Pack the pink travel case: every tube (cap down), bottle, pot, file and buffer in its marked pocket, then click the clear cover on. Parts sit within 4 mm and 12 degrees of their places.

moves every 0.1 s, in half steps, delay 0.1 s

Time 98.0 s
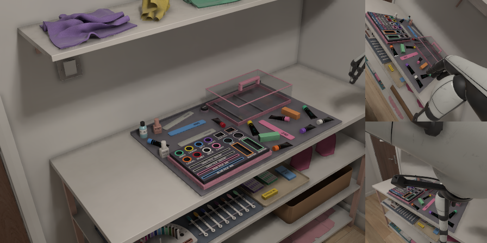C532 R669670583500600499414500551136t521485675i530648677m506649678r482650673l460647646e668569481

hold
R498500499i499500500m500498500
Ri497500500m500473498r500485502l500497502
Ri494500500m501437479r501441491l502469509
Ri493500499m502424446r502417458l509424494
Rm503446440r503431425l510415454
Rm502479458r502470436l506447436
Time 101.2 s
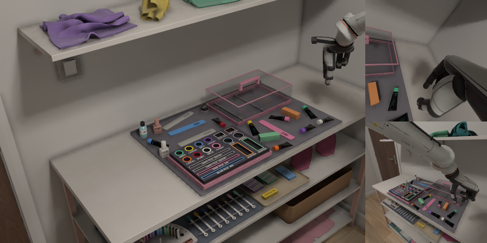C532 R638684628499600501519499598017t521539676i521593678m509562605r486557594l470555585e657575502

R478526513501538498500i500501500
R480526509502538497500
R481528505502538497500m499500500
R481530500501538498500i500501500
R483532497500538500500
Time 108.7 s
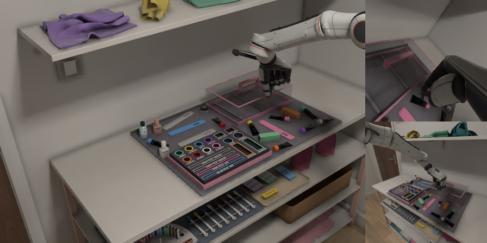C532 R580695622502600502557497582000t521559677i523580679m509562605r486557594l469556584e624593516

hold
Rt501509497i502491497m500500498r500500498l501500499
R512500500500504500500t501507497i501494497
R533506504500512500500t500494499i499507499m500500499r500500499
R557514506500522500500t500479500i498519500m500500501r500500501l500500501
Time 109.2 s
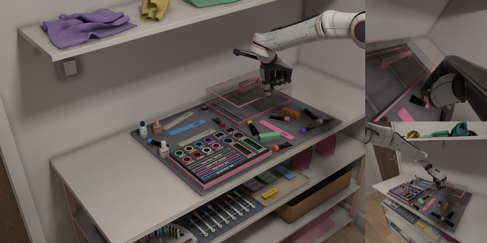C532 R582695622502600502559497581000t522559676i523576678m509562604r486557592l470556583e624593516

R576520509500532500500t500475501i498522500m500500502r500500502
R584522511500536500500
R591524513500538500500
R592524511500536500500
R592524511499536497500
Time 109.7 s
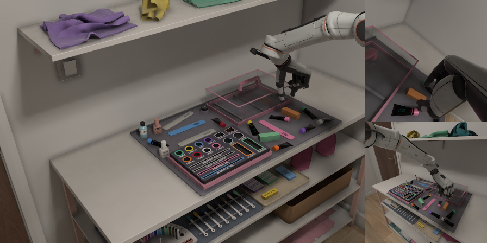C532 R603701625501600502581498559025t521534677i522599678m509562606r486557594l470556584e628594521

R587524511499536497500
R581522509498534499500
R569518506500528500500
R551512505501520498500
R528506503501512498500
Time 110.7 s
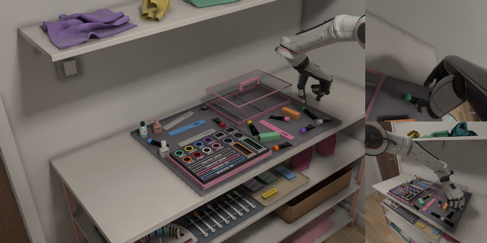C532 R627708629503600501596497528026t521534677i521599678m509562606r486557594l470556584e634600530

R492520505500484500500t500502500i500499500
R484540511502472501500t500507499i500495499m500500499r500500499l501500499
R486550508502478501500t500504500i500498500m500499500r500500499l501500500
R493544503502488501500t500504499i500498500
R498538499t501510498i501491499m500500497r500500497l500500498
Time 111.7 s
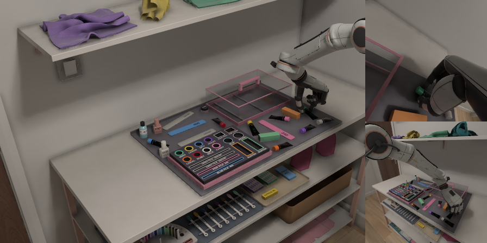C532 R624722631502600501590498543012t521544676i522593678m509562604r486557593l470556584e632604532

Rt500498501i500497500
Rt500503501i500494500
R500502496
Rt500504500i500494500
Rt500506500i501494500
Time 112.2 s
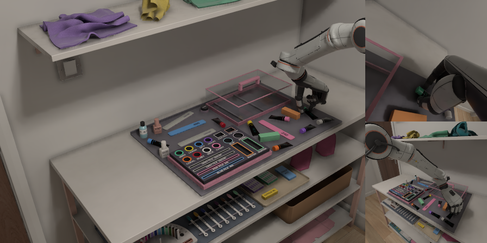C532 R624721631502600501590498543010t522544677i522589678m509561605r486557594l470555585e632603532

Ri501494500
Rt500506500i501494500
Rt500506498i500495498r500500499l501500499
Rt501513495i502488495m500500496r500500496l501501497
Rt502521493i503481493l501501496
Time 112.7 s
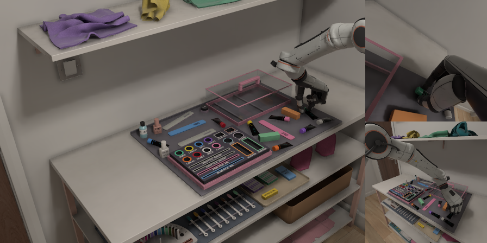C532 R624721631501600501590498543005t521546678i522584678m509562605r486557593l470556584e632603532

Rt502522493m500500495r500500496l501501496
Rm500500495r500500496l501501496
Rr500500496
Rm500500496r500501496l500500497
Rm500500496r500501496l500500497
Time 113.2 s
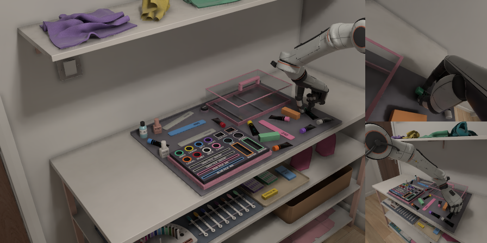C532 R624721631502600501590498543004t522547677i523583678m509562598r486557587l470557578e632603532

R504500498
R504484498m500500496r499501496l500501497
R498466496499496497500m500500496l500501497
R467446492500484500500
R438440486500474500500i503482493m500501497r500502498l500501498
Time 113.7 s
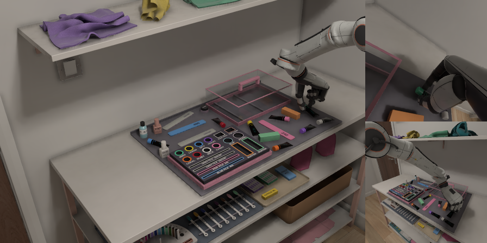C532 R623717631502600501589497545004t521547677i523583678m509562592r486558581l469558573e633602531

R419438484501466498500
R411444481500462500500
R407446479500460500500
R407450479500462500500
R404456482501468503500
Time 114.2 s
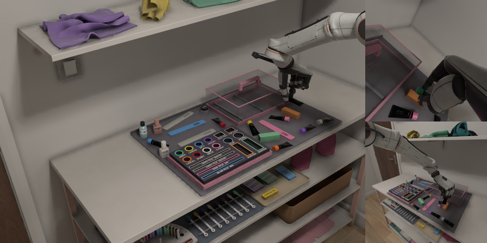C532 R600702626503600502569497573005t521547677i523583678m509563589r486560580l469559572e630594521

R403462483501474503500
R400470484499480502500
R399478486499486502500
R396484486501492503500
R399490486501496503500
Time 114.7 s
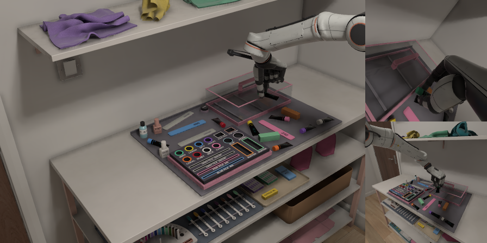C532 R572694623502600502553497585005t521547677i523583678m509563589r486560580l469559572e622595517

R408500486499496502500
R422510490499496502500
R450520493
R481526496
R498518499
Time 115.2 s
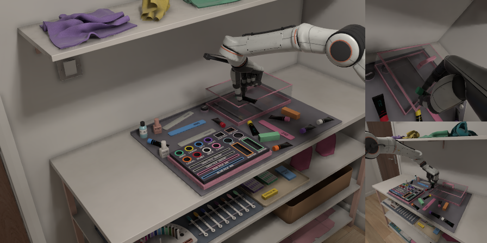C532 R552696620502600502551497586005t521547677i523583678m509563589r486560580l469559572e610606518

hold
R503498499
hold
Rt503521493i502482494m500501500r499501499
hold
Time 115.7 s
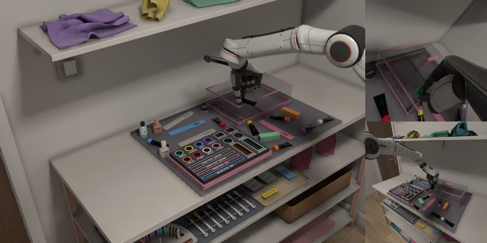C532 R552698620501600502551498586005t522547677i523583678m509563589r486560580l469559572e610607519

Rt501511497i501491497r500501500
Rt500499500i501499500m500499500r501499500
Ri501500500
Rt500498500i500501500
Rt500498500i500502499
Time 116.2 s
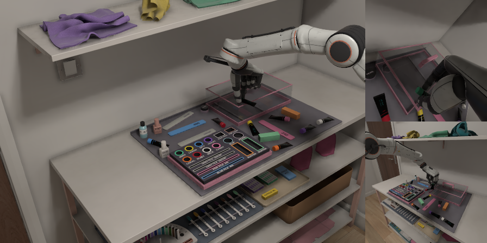C532 R552698620501600502551498586007t522545677i523585678m509563589r486560579l469559572e610607519

Rt500498500i500502499
Rt500493500i499509500m500501504r500498503l501497503
Rm500499506r499498508l501497508
Rm499499511l500498506
Rt500499500i499502500m499499509r500499504l500499504
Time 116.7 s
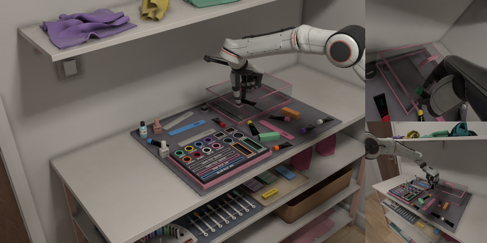C532 R552698620501600502551498586019t521538677i522594678m510563594r486557585l469556577e610607519

Rm499501506r500500503l501500502
Rm500500503r500500503l501500502
Rm500500503r500500503l501500502
Rm500500503r500500503l500500502
R505484499499502502500m500500503r500500503l500500503
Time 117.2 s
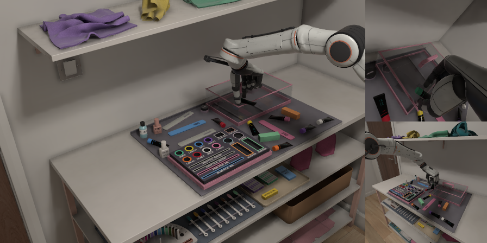C532 R552698620501600502551498586019t521538677i522596678m509562603r486557590l470556581e610607519

R514458497496506502500r500500503
R538456495487518511500l501500502
R573482491473536521500
R593510489465550530500
R595518485465552535500
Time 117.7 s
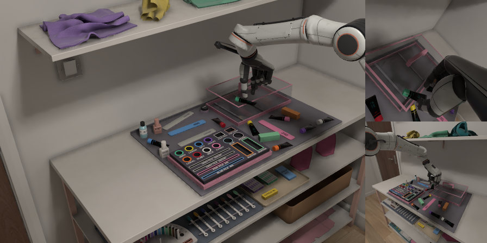C532 R562693618489599490566515574019t521538677i522596678m509562605r486557594l470556584e616602520

R590518482467552539500
R581518479471552541500
R571522475476554544500
R561526472480554544500
R548524471485552547500
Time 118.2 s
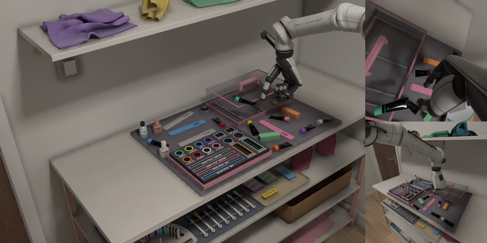C532 R580698612444581482577558527019t521538677i522596678m509562605r486557594l470556584e634593523

R531522472492552549500
R514518476496550545500
R500514481500548542500
R488510486503542537500
R480506490505536531500
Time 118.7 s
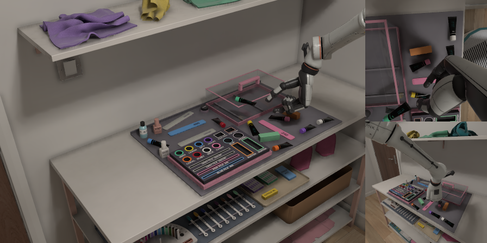C532 R582702608414549513549587493019t521538677i522596678m509562605r486557594l470556584e647584516

R474502493508530526500
R472502492507528523500
R474502493507526523500
R474502496507524519500
R477502495507522516500
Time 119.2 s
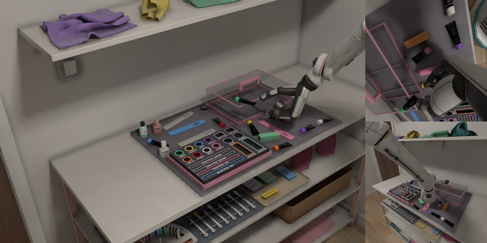C532 R574702608412526539524596489019t521538677i522596678m509562605r486557594l470556584e647581512

R478502494508518514500
R488502497506512509500
hold
hold
hold
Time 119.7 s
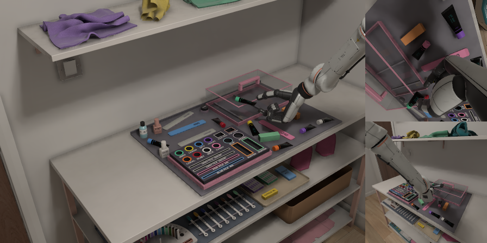C532 R571702608415517550515599491019t521538677i522596678m509562605r486557594l470556584e644581511

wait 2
R483500509500498500500t500506500i500495500
R465502519500496500500
R460502523500496500500t500506500i500495500
R468500518500496500500t500505500i500495500
R482498510t500505500i500495500
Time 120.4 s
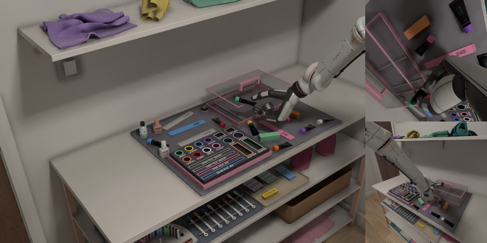C532 R565703612414517548515598492011t521544677i522591678m509562605r486557594l470556584e642584514

Rt500505500i501494500
Rt500505500i501494500
Rt500505500i501494500
Rt500505500i500494500
Rt499505500i500494500
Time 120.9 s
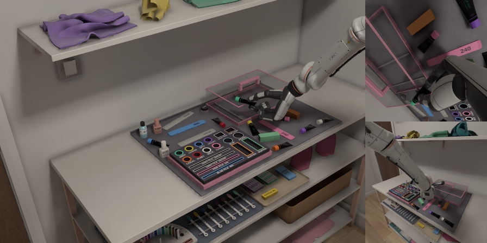C532 R562703613414517547515598492000t522552677i523582678m509562605r486557594l470556584e641585516

Rt500501500i501494500
Rt500504498i501495498
Rt501510496i502491496m500500496r500500497l500500498
Rt502516494i502487494m500499495r500500496l501500496
Rt502516495i502486495r500500496
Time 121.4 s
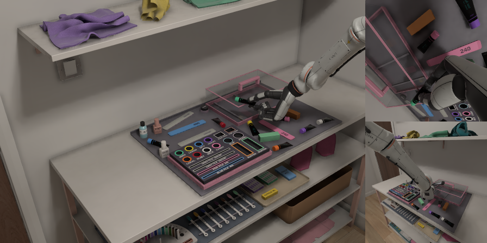C532 R562703613414517547515598492000t521554677i523578678m509562605r486557593l470556584e641585516

Rm500500495r500500496l501501496
R501496498t501509498i501492498m500500495r500500496l501501496
R501482498t501506498i501494498r500501496
R498466496500498500500m500500496r500501496l500501497
R489460487499488495500t501507498m500500496r499501496l500501497
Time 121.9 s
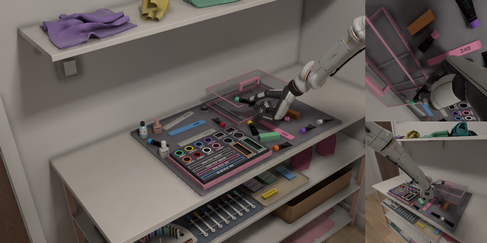C532 R562701613414517547515598492000t521555677i523578678m509561597r486557586l471557577e641584515

R481464477496478488500t501510497i501492497m500500496r499501496l500501497
R476466474495472485500t502512497i502490497m500501496l500501498
R472470469497466482500t502514496i502489496r500502498l500501498
R464474459498458476500t502515495i502487495m500502498r500502498
R455478454499452471500t502515495m500501498l500501499
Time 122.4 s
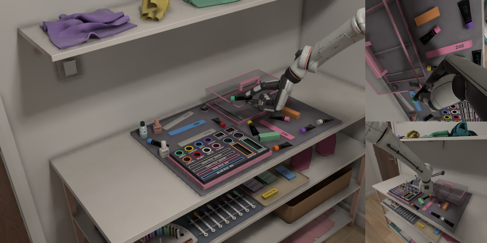C532 R557693607408528529527596493000t521555677i523578678m509563591r486559581l469559573e642582511

R447480452502446469500r499502499
R442482449506440466500
R438486451509440466500
R436490455513440466500
R433494457519440469500
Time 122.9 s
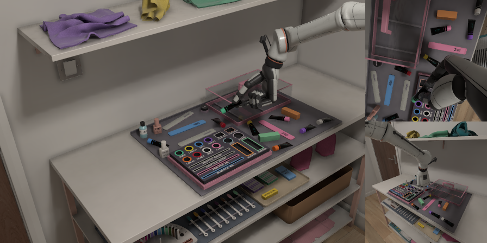C532 R544689592418555486553583517000t521555677i523578678m509564589r485561580l469560572e633585512

R430498458521440473500
R432500459524442475500
R432502459528442477500
R432500459530442481500
R432502459532444486500
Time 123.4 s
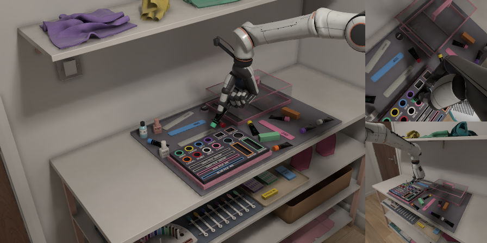C532 R528690580452579463550560563000t521555677i523578678m509564589r485561580l469560572e618593511

R433502457534444490500
R435502454535446493500
R439502454534448497500
R439502454536446503500
R441502455535446507500
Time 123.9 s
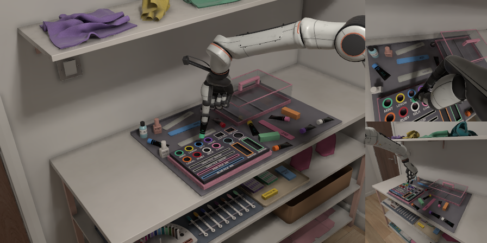C532 R511692569480594472512531594000t521555677i523578678m509564589r485561580l469560572e609595502

R443504456536446510500
R444506457534448513500
R449504457529450518500
R461502465522460518500
R473502475514472515500
